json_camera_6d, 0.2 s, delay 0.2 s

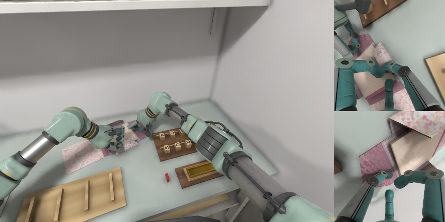R -149 85 787, -54 52 67, -77 -63 -13, 10, tips 0 1 146, 17 10 109, -16 10 109. L -195 149 662, 44 50 75, 41 63 -66, 14, tips 0 -8 142, 16 -10 108, -16 -10 108. Base. Camera 566, 0 -79 -62
{"right": {"position": [-0.149, 0.085, 0.787], "rotation": [-0.355, 0.579, -0.734, -0.766, -0.630, -0.127], "gripper": 0.010, "thumb": [0.000, 0.001, 0.146], "index": [0.017, 0.010, 0.109], "middle": [-0.016, 0.010, 0.109]}, "left": {"position": [-0.195, 0.149, 0.662], "rotation": [0.798, -0.599, -0.071, 0.413, 0.629, -0.658], "gripper": 0.014, "thumb": [0.000, -0.008, 0.142], "index": [0.016, -0.010, 0.108], "middle": [-0.016, -0.010, 0.108]}, "base": [0.000, 0.000, 0.000]}

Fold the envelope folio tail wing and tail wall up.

{"right": {"position": [-0.146, 0.098, 0.795], "rotation": [-0.355, 0.577, -0.736, -0.776, -0.621, -0.113], "gripper": 0.028, "thumb": [0.000, -0.027, 0.156], "index": [0.017, 0.010, 0.109], "middle": [-0.016, 0.010, 0.109]}, "left": {"position": [-0.205, 0.148, 0.673], "rotation": [0.807, -0.586, -0.080, 0.411, 0.652, -0.637], "gripper": 0.013, "thumb": [0.000, -0.005, 0.144], "index": [0.016, -0.010, 0.108], "middle": [-0.017, -0.010, 0.108]}, "base": [0.000, 0.000, 0.000]}
